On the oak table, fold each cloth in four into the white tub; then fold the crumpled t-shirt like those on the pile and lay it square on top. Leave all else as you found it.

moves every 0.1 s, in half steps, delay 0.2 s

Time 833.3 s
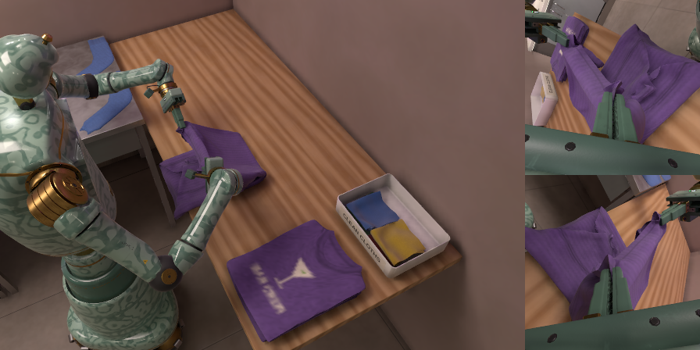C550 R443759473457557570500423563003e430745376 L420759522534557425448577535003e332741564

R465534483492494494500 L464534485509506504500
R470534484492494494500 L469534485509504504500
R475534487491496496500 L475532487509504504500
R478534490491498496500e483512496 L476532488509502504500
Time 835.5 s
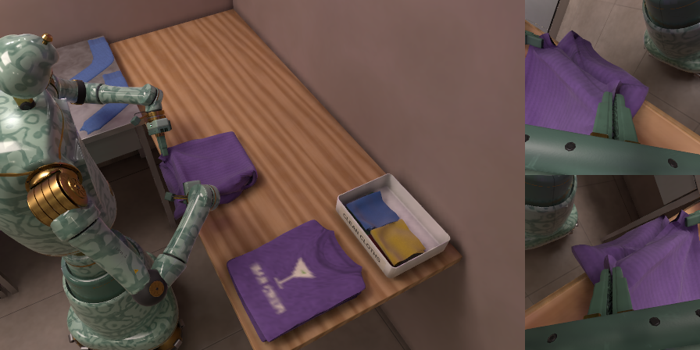C550 R425784463456573552486437577003e420751369 L401784514518574435444562555003e320745561

hold
R500498500500498500500 L500500500
R500498500
hold
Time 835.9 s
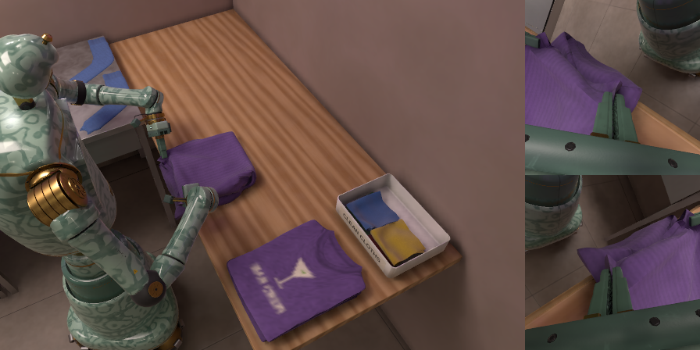C550 R424787462456575550485439578003e419752369 L400787514516575435444561556003e320745561

hold
hold
R500500500500500500515 L497500500500500500515
R500500497500500500519 L496500502500500500519
R503496492500502500500 L495496507
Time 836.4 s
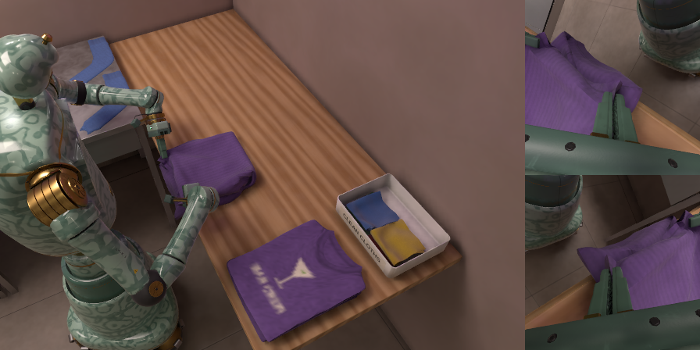C550 R424787462456574550485439578003e419751369 L400787514516575435444561556003e320745561

R506492485502502501504 L492492511500498497504
R507490483502502501500 L490490515
R507490483503504500503 L490490515498496499503
R505486482503508500500 L487486515497492498500
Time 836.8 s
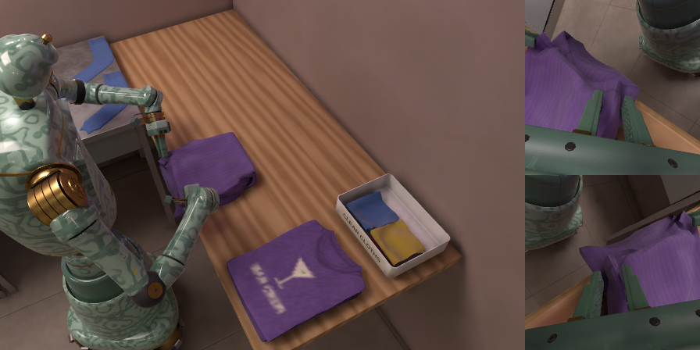C550 R425786461456574551486439578026e419751368 L399786516517574435444561556026e318744561

R503484478503512500504 L484484516498488496503
R502482477504516498500e476494464 L481482516499486494500
R502482477504516498503e475494463 L481482516500484497504
R503482475504516498500 L481482516500484497500
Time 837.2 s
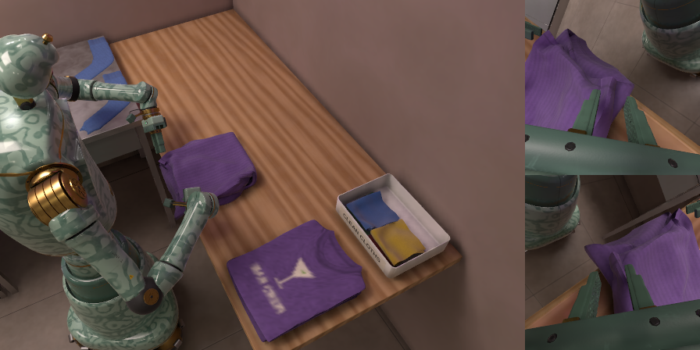C550 R426783457459573554490437577033e418749362 L396783519522573435442563552032e312741563

R503482478504514498500 L482482515500486497500
R500488486503508500500 L489488509500492497500
hold
hold
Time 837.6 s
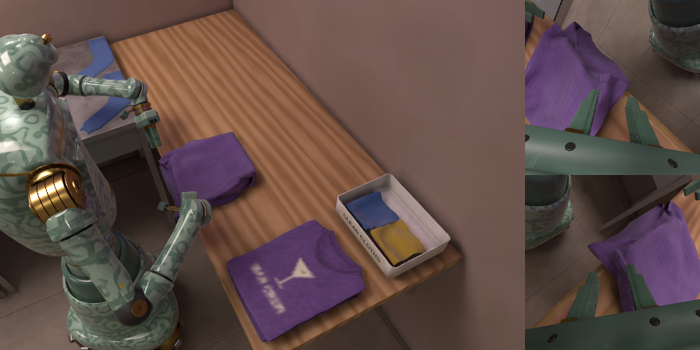C550 R427780452466572560497435576036e413747354 L393780522530572438439565546036e304737565

hold
hold
hold
hold
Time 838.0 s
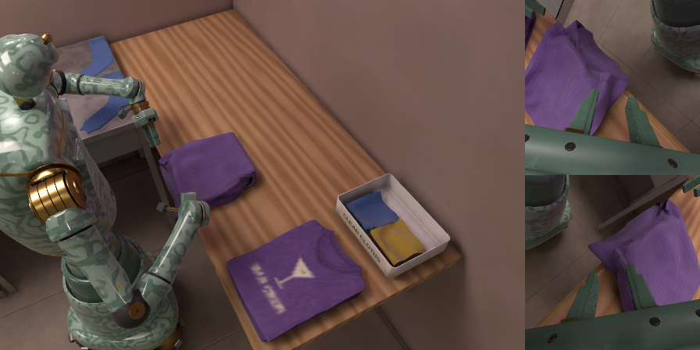C550 R427779451467572561499435576036e413746353 L392779523532572439438565544036e303736565

L497500500
hold
hold
hold
R523492499499512509506
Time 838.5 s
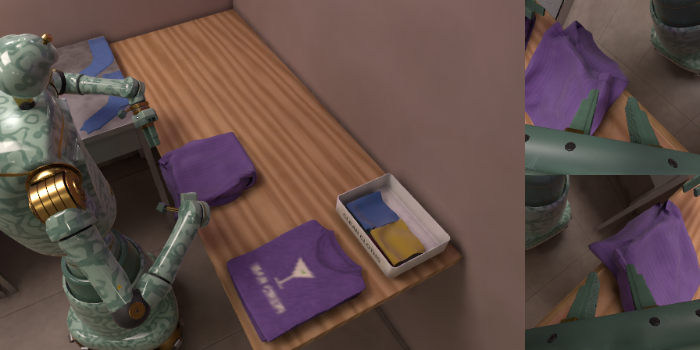C550 R427779451467572561498435576036e413746353 L392779523532572438438565544036e302736565

R546486501498524520512
R558482501497528525500
R555482502497528525506
R555482502497528525500
